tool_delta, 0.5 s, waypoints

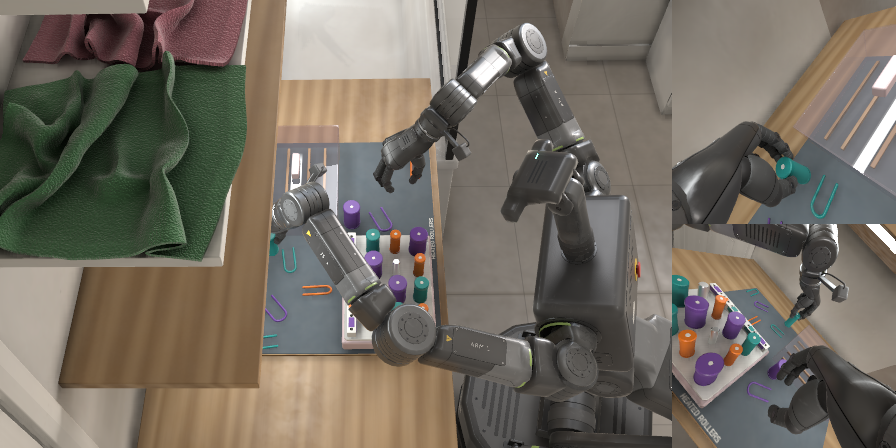R 97 1325 981, 0 100 0, -96 0 -28, 36, tips 16 21 125, 24 72 126, 6 72 126, -10 40 66, -21 39 60. L -185 1380 885, 0 100 -1, 92 0 -39, 20, tips 15 -28 124, 24 -64 126, 6 -64 126, -10 -40 60, -21 -40 55. Base. Camera 2328, -3 83 55, 100 3 0

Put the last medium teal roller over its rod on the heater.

R501500500500500500499t500500500i500500500m500500500r500500500l499501499 L517606453500500529485t500487497i499507498m500507497r499498496l500498496 B500500500
